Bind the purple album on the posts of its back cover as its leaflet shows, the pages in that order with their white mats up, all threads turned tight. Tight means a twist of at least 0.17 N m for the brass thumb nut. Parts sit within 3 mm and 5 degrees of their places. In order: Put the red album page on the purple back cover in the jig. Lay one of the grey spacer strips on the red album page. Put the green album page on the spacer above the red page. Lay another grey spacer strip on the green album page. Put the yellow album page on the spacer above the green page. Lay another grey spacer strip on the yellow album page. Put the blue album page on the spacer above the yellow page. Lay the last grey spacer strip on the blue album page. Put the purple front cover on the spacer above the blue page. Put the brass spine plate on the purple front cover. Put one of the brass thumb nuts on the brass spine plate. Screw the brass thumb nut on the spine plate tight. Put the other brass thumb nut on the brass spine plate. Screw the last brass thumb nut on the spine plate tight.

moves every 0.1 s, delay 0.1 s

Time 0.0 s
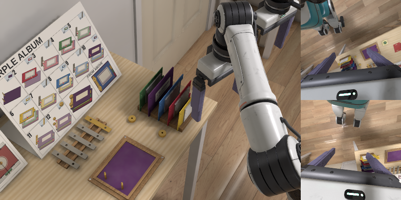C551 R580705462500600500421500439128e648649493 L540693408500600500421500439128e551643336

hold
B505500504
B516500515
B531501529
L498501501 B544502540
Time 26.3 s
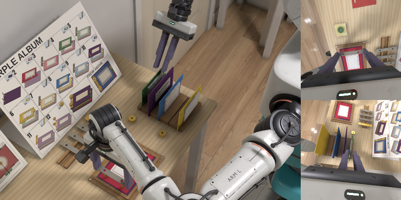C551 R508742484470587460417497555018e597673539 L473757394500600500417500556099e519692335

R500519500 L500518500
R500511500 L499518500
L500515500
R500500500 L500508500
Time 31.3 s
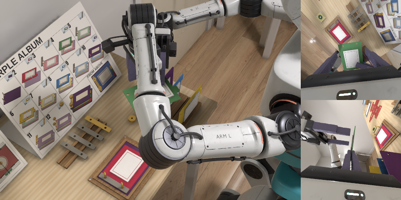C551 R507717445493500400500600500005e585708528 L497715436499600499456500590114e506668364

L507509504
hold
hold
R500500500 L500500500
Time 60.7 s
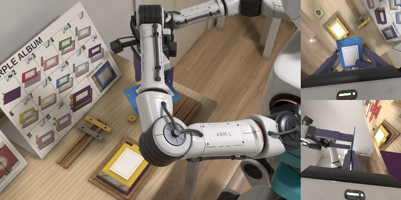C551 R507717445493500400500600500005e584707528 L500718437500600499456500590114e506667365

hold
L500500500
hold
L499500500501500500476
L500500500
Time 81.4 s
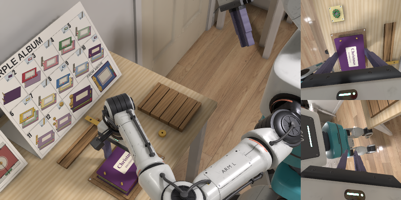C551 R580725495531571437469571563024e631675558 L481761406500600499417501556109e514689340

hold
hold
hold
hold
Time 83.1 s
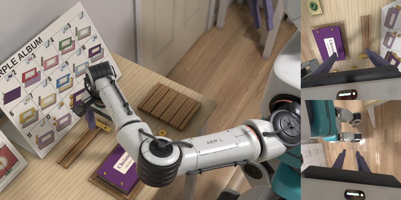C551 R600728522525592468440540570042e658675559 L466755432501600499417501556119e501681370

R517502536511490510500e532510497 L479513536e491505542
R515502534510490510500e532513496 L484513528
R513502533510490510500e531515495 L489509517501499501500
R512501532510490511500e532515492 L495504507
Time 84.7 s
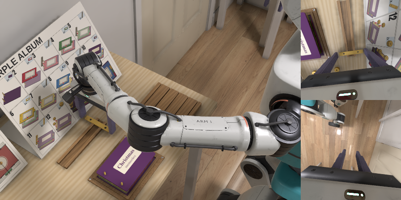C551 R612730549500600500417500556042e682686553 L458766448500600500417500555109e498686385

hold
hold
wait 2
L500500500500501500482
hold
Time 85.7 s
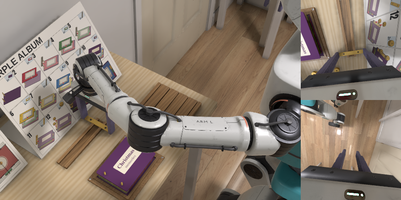C551 R612730549500600500417500556042e682686553 L458766448500600500417500556099e498686385

L500497500
L500492499
L503487491
L507484478
L511483467
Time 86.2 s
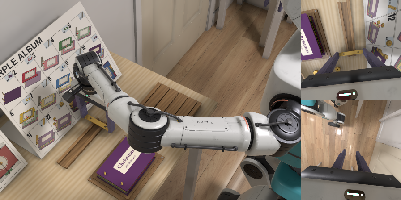C551 R612730549500600500417500556042e682686553 L459762445500600500417500556099e498683379

L514484458e511492456
L515485454
L516486453
L516490454
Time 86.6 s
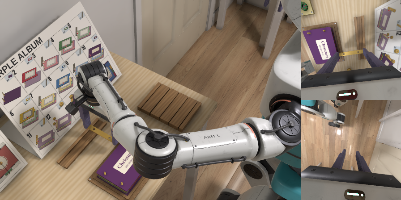C551 R612730549500600499417500556042e682687553 L464755426499600501417499556099e504682359

L515494455
L514498457
L514500458
L512501463
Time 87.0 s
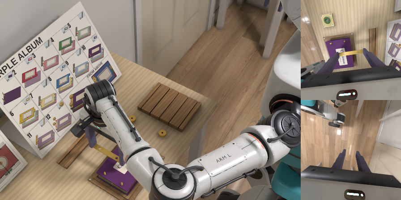C551 R612730549500600499417500556042e682687553 L471753407500600500417499556099e513688341

L509501471
L506501482
hold
L500500499
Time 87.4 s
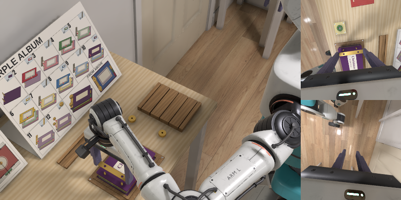C551 R612730549500600500417500556042e682686553 L474753396500600500417500556099e518691335

hold
hold
L499504498
L498508496
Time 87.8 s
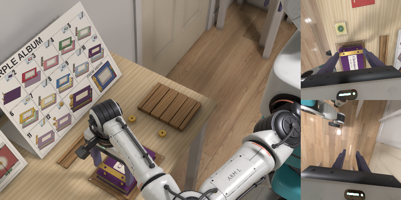C551 R612730549500600500417500556042e682686553 L474753396500600500417500556099e518691335

L498510496
L499510497
L499510499499500501500
L500509500
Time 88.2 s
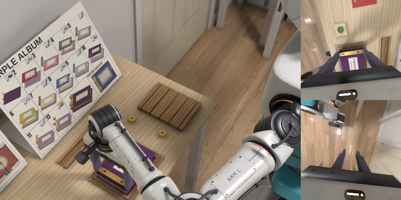C551 R612730549500600500417500556042e682686553 L473758394500600500417500556099e519692335

hold
L500501500
hold
hold
L500500500500500500511
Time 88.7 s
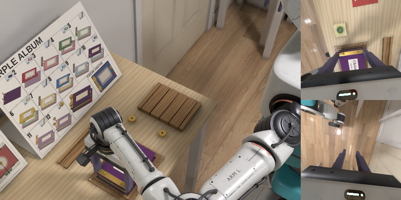C551 R612730549500600500417500556042e682686553 L473760394499600499417500556099e519692335

hold
hold
hold
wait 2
L500497501
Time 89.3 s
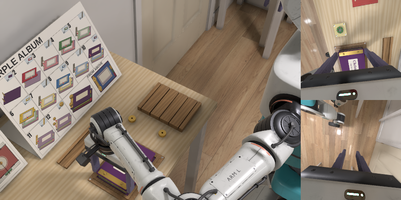C551 R612730549500600500417500556042e682686553 L473760394499600499417500556110e519692335

L501491501
L505487506501494500500
L512488514501484500500
L517492522500471500500e495491507
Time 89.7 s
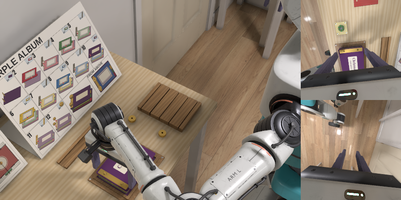C551 R612730549500600500417500556042e682686553 L476755397499600500411499546110e518691335

L522496528500458499500
L525498532500450499500
L526500532500448500500
L525499532500448500500
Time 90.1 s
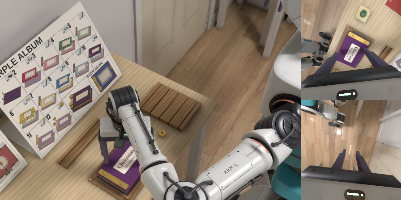C551 R612730549500600500417500556042e682686553 L486754410499600499403499478110e514687341

L525499532501447499500
L525500532501447499500e488486520
L525499532501448500500
L525499532501448500500
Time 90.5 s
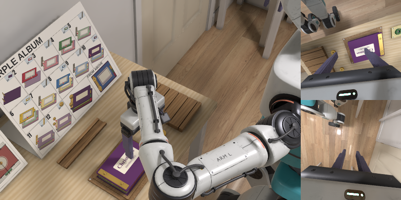C551 R612730549500600500417500556042e682686553 L496754422500600499440499420110e510683347

L525501531501447499500
L522505527501447499500e490489526
L517511521501448500500
L511514515501454500500
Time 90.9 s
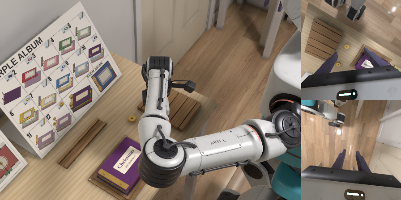C551 R612730549500600500417500556042e682686553 L507755435500600499515499401110e505678359

R500500500 L507515509501464500500
L504510504500477500500
L501504502
L500501500501498499500
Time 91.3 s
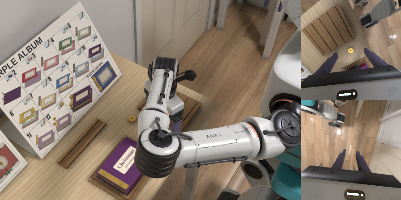C551 R612730549500600500417500556042e682686553 L509760438500600499558500419110e502678365

hold
hold
L500503501500500500460
L500508501500500500460
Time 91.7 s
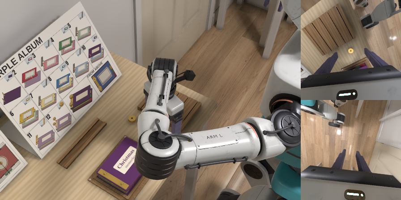C551 R612730549500600500417500556042e682686553 L509761438500600500559500419110e503678365

L501513500500500500460
L501515500500500501460e498503504
L501514500500501501460e499500504
L501510501500500500472
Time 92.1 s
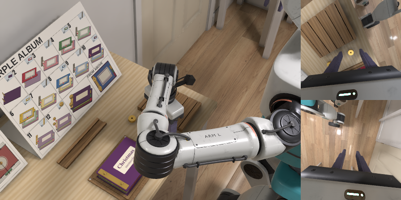C551 R612730549500600500417500556042e683686553 L510767438500600500558500419070e502680366

L500505500
hold
hold
hold
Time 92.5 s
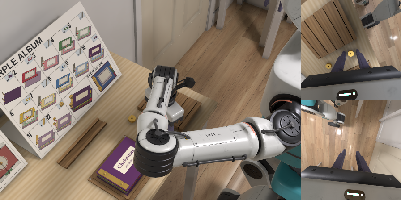C551 R612730549500600500417500556042e682687553 L510768438500600500559500419042e502680367

hold
hold
L500500500500500500472
hold
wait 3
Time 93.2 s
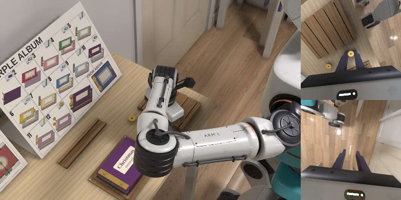C551 R612730549500600500417500556042e682687553 L510768438500600500559500419024e502680367

hold
L500495500
L499487498
L497478494500498500500
L494470490500492500500
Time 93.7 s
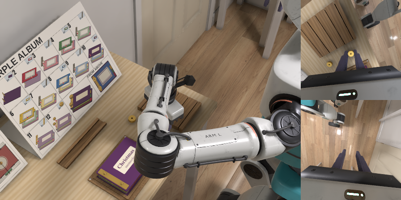C551 R612730549500600500417500556042e682687553 L509764438500600500559500419024e502679366

L489473481500485500500
L483484470499479500500
L479493462499475500500
L476497458499474500500
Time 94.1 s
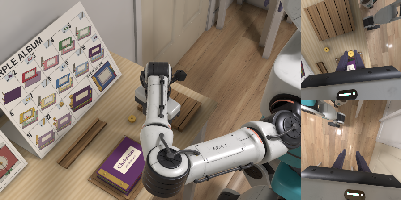C551 R612730549500600500417500556042e682687553 L502755425500600500581500441024e508681351

L476498457499474500500
L476498457499474500500
L475497457499474500500
L475498457499474501500
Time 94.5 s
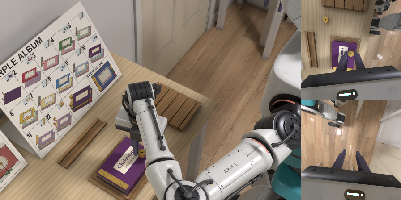C551 R612730549500600500417500556042e682687553 L491754407501600500597499477024e517689336

L477499459499475501500
L480499462499475500500
L483500469499477500500
L488501479499482501500
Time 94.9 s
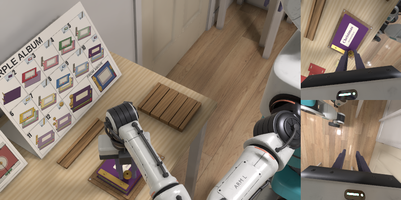C551 R612730549500600500417500556042e682687553 L483753392501600500599499511024e523694330

L493501488499489501500
hold
hold
hold
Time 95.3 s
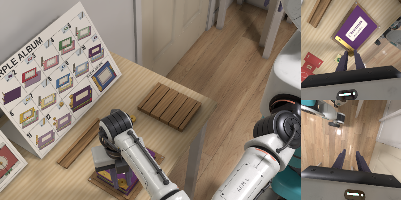C551 R612730549500600500417500556042e682687553 L480754387500600499597500525024e525696328

hold
L499502503501497500500
L498504506501494500500
L498506507500494500500
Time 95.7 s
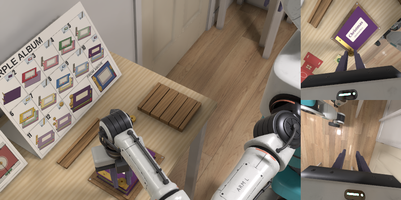C551 R612730549500600500417500556042e682687553 L480754389500600500596500529024e525695329

L499507506500496500500
L499506503500498500500
L500506501500499500500
L500505500
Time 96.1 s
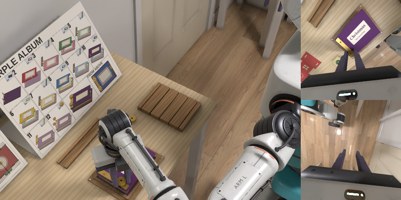C551 R612730549500600500417500556042e682686553 L479757390500600500594500533024e523695330

L500504500
hold
hold
L500501500500512500500
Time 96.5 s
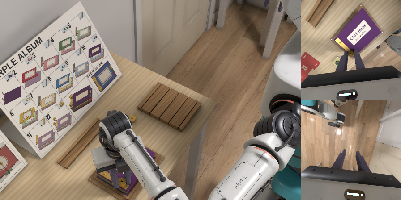C551 R612730549500600500417500556042e682686553 L479758390500600500594500533024e524695330

L500501500500525500500
L500501500500537500500
L500501500500547500500
L500501500500552500500
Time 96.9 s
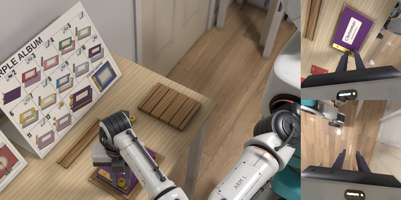C551 R612730549500600500417500556042e682686553 L479758390500600500600500490024e524695330

L499501500500552500500
L499501500500552500500
L499501500500552500500
L499501500500552500500
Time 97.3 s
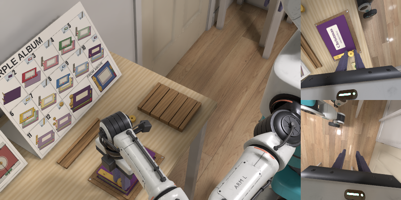C551 R612730549500600500417500556042e682687553 L480758390500600500555500416024e524695330

L499501500500552500500
L499501501500552500500
L499501501500552500500
L499501501500552500500
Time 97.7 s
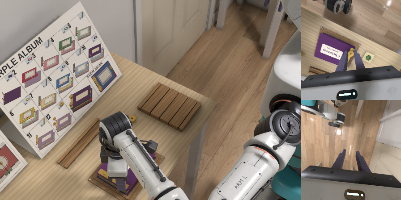C551 R612730549500600500417500556042e682687553 L480758390500600500489500401024e524695330

L499501501500552500500
L499501501500553500500
L499501501500553500500
L499501501501552500500
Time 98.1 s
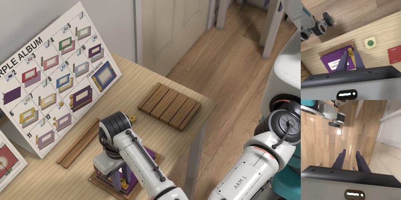C551 R612730549500600500417500556042e682687553 L480758390500600499421500439024e524695330

L499501501501552500500
L499501501501552501500
L499501502500552501500
L499501502500552500500
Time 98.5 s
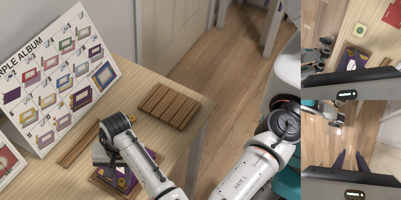C551 R612730549500600500417500556042e682687553 L479758390500600500401500513024e524695330

L500501501500552500500
L500501501501552500500
L500501501501553500500
L500501501500553500500
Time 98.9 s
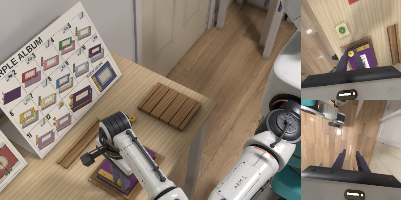C551 R612730549500600500417500556042e682687553 L479758390500600500440500580024e524695330

L500501501500552500500
L500501501501552500500
L500501501500552500500
L500501501500552500500
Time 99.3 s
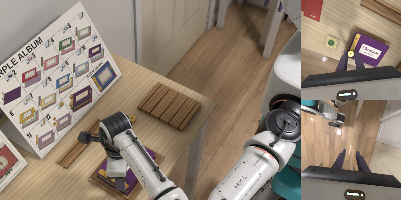C551 R612730549500600500417500556042e682687553 L479758390500600500525500597024e524695330

L500501501500549500500
L500501500500530500500
L500501500500510500500
hold
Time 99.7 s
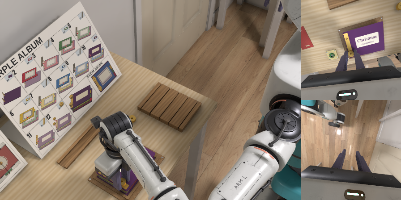C551 R612730549500600500417500556042e682687553 L479758390500600500566500575024e524695330

hold
L500501500500498500510
L500501500500495500509
L500501500500488500500
L500501500500478500500
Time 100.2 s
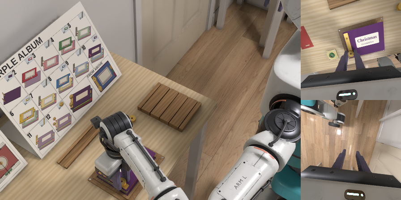C551 R612730549500600500417500556042e682686553 L479758390500600500564500577024e524695330

L500500500500465500500
L500499500500454500500
L500500500500449500500
L500500500500448500500
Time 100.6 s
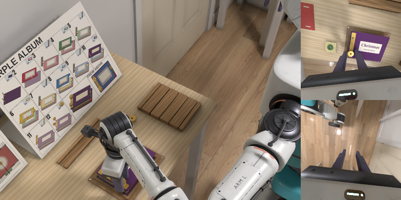C551 R612730549500600500417500556042e682687553 L479758390500600500509500600033e524695330

L499500500500448500500
L500500500500448500500
L500500500500448500500
L500500500500448500500
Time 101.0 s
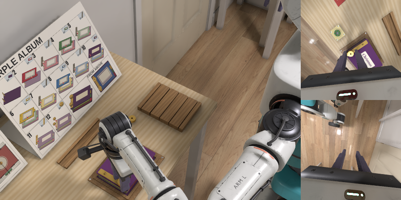C551 R612730549500600500417500556042e682686553 L479759390500600500435500576033e524695330

L500500500500448500500
L500500500500448500500
L500500500500448500500
L500500500500448500500
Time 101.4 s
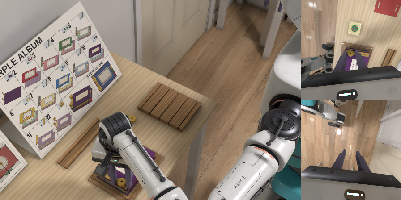C551 R612730549500600500417500556042e682686553 L479759390500600500400500507033e524695330

L500500500500449500500
L500500500500449500500
L500500500500448500500
L500500500500448500500
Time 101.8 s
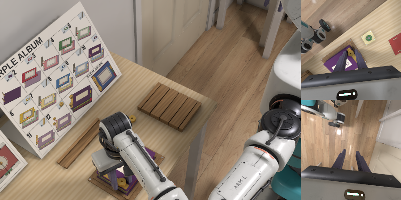C551 R612730549500600500417500556042e682686553 L479758390500600500418500442033e524695330

L500499500500448500500
L500499500500448500500
L500500500500448500500
L500500500500448500500
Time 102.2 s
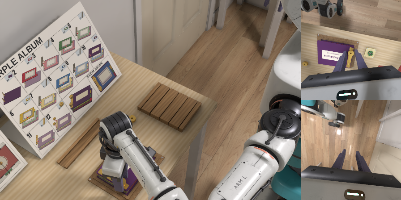C551 R612730549500600500417500556042e682686553 L479758390500600500494500400033e524695330

L500500500501448500500
L500500500501449500500
L500500500500449500500
L500500501500448500500
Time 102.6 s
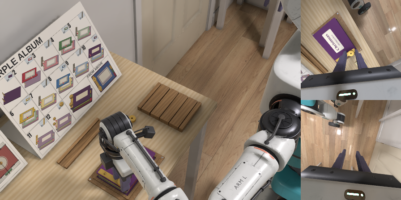C551 R612730549500600500417500556042e682687553 L479758390500600500559500419033e524695330

L500500500500448500500
L500500500500448500500
L500500500500448500500
L500500500500452500500
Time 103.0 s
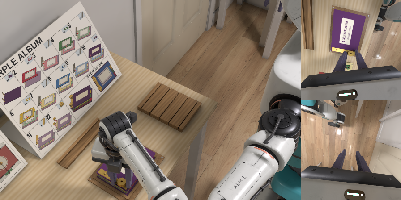C551 R612730549500600500417500556042e682686553 L479758390500600500600500495033e523695330

L500500500500470500500
hold
hold
hold
